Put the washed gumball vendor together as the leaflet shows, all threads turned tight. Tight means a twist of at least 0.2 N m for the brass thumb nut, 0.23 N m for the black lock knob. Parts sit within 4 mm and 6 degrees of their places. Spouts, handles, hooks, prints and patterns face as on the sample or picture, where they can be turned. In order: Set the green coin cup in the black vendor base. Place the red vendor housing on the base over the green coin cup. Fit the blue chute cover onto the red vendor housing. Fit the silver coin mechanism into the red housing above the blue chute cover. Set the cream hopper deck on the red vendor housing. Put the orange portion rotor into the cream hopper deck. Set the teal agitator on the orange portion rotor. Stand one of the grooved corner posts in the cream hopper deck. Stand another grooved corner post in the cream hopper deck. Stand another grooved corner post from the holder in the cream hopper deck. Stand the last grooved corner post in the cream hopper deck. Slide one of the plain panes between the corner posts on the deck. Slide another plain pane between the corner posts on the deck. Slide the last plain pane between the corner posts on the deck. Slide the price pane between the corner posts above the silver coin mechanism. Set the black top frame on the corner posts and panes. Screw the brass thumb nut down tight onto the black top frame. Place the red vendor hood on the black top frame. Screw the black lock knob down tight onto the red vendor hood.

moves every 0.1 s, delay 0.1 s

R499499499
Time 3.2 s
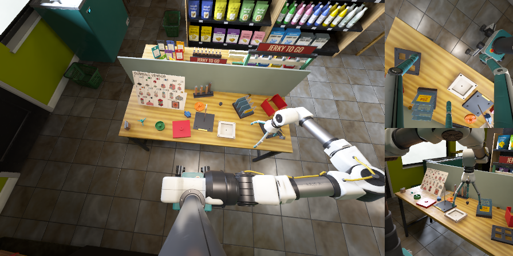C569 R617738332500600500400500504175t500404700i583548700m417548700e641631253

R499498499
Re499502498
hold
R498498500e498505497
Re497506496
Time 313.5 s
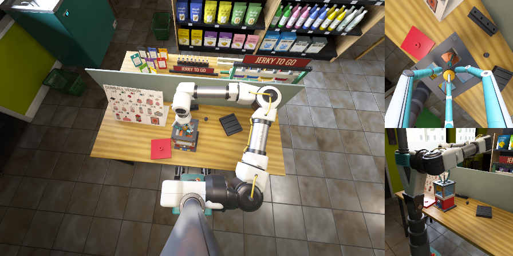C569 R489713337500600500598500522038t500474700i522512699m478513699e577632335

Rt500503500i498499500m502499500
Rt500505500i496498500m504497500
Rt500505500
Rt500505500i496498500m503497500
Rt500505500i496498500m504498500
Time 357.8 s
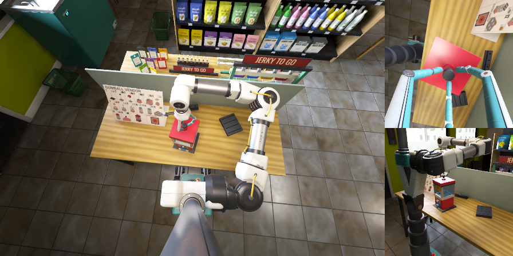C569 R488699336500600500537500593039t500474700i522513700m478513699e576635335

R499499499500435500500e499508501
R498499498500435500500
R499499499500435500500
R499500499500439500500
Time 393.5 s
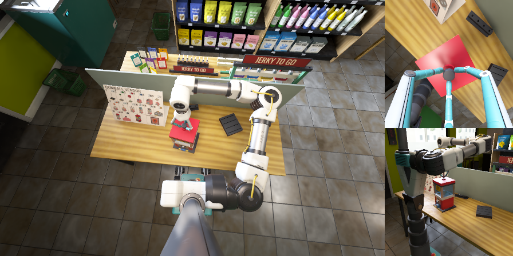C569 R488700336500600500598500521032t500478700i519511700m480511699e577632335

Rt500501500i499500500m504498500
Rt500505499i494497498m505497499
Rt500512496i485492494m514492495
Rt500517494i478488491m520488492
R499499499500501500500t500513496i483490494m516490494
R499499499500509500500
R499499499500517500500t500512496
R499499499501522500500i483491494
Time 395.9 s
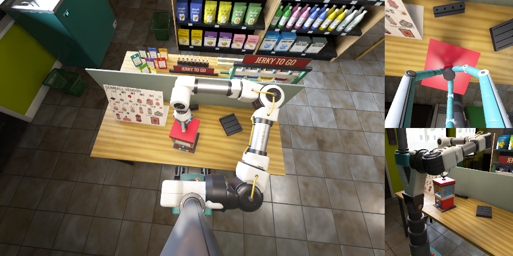C569 R488701336500600500585500448026t500481698i520505699m486514699e577628334

R499499499500521499500
R499498499500515500500
Rt501517495
R500499499t501517495i467503490
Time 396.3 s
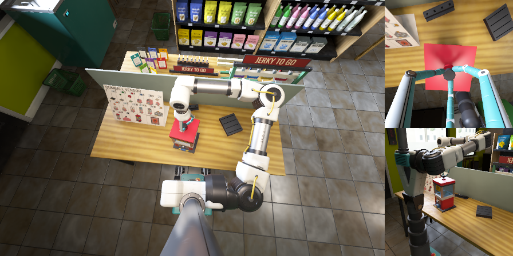C569 R488701336500600500572500430026t500482698i520505699m487514699e577627333

Rt501517495
Rt501517495
Rt501513496i477496493m513484494
Rt500504499i491501499m503493499
Rt500499500i500501500m499500500
Rt500499500i500502500m498500500
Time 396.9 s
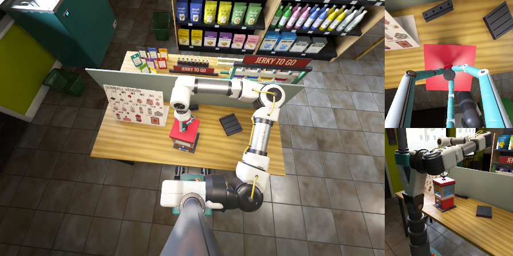C569 R488701336500600500570500429028t500481699i521504699m487516699e577627333

Rt500498500i501502500m498500500
R499499499t500498500i502503500m497500500
Rt500497500i503502500m497500500
hold
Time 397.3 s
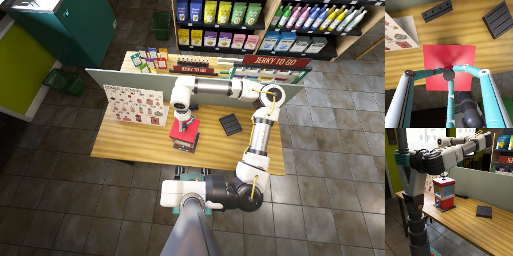C569 R489701336500600500570500428033t500478699i523506699m484516699e577627333

Ri500503500m497499500
Rt500499500i499504500m496498500
Ri499504500m496497500
Ri499503500
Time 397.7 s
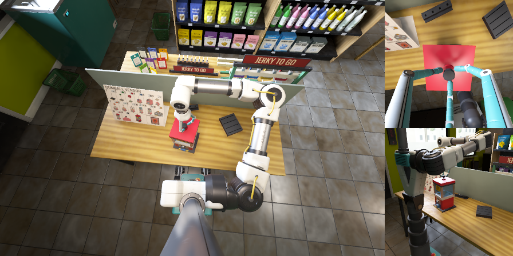C569 R489701336500600500570500428037t500475699i523510699m480515699e577627333

Rt500499500
Rm499500500
Ri500501500
hold
R499497499
R499490499e501493497
R500481498
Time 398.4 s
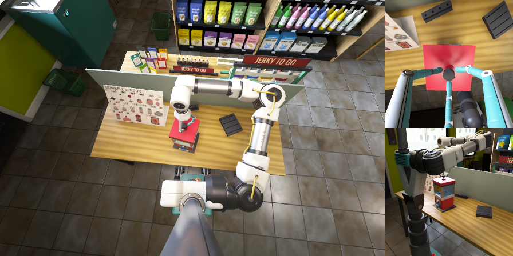C569 R488700336500600500570500428039t500474699i522513699m478513699e577627333

R507474497
R518472495
R534478493
R547486491
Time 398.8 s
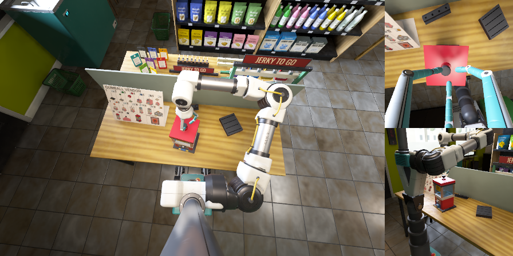C569 R493691335500600500570500428039t500474699i522513699m478513699e580622331

R555492489
R556494489
R549496490500500499500e547506473
R539497491
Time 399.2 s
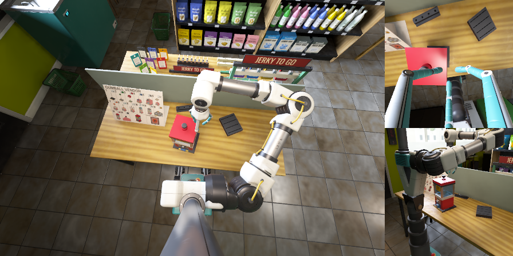C569 R510689332499600500570501428039t500474699i522513699m478513699e598623322

R527497493
R518498495
R509498497
hold
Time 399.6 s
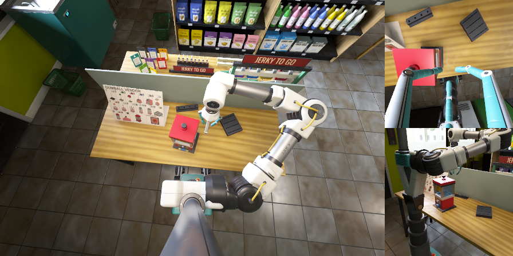C569 R522688329500600500570500428039t500474699i522513699m478513699e608625315

R500499499
hold
hold
hold
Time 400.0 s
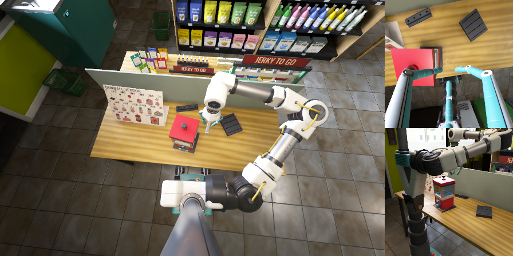C569 R522688329500600500570500428039t500474699i522513699m478513699e609625315

hold
hold
hold
hold
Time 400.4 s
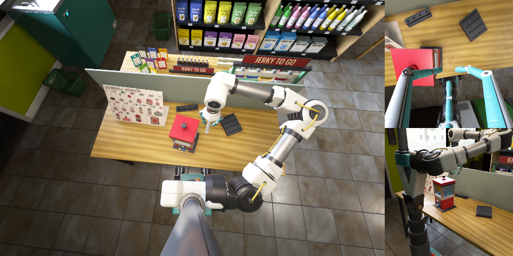C569 R523688329500600500570500428039t500474699i522513699m478513699e609625315

done
